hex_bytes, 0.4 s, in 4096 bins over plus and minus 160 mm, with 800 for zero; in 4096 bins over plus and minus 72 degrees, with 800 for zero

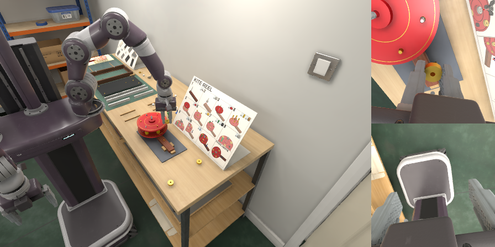R -493 656 334, 0 100 0, -80 0 -60, 94. L -90 628 787, 0 100 -1, 100 0 6, 23. Base. Camera 755, 0 64 77, 100 0 0

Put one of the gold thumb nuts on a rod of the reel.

7FA8007FE800800800000ADC6EF7BC8017FB591FD1800800800
